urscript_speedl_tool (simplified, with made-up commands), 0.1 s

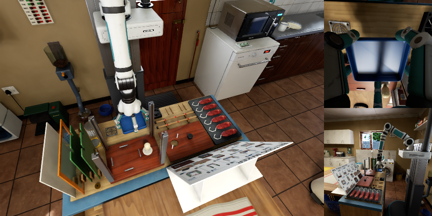R -126 640 462, -1 100 0, 86 1 -52, 119, tips 0 -68 147, 62 -22 147, 41 55 146, -40 53 147, -65 -22 146. Base. Camera 757, 3 76 65, 100 -4 0

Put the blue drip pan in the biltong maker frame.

speedl(in_tool([-0.206, 0.083, -0.051, 0.02, -0.01, 0.13]), a=5)
rq_move(87)
set_thumb([0.000, 0.000, 0.000])
set_index([0.000, 0.000, 0.000])
set_middle([-0.015, 0.005, 0.003])
set_ring([0.000, 0.000, 0.000])
set_little([0.000, 0.000, 0.000])
set_base([0.000, 0.000, 0.00])
